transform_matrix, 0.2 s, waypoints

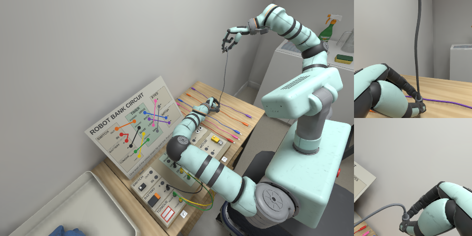R 562 -217 1188, 23 45 -86, 90 24 36, 1, tips 12 29 105, 13 49 105, 6 37 55. L 524 -161 877, -38 -63 -68, -68 69 -26, 0, tips 13 -31 104, 13 -50 105, 6 -37 58. Base. Camera 221 446 1568, 48 -43 -77, -74 -67 -9
right matrix: -0.365 0.902 0.228 0.562 0.862 0.235 0.449 -0.217 0.351 0.361 -0.864 1.188; gripper: 0.001; thumb: 0.012 0.029 0.105; index: 0.013 0.049 0.105; middle: 0.006 0.037 0.055
left matrix: -0.630 -0.679 -0.377 0.524 -0.368 0.688 -0.625 -0.161 0.684 -0.255 -0.684 0.877; gripper: 0.000; thumb: 0.013 -0.031 0.104; index: 0.013 -0.050 0.105; middle: 0.006 -0.037 0.058
base: 0.000 0.000 0.000

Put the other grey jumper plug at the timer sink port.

right gripper: 0.000; thumb: 0.013 0.037 0.103; index: 0.014 0.043 0.103
left thumb: 0.014 -0.043 0.100; index: 0.015 -0.038 0.100; middle: 0.006 -0.037 0.056
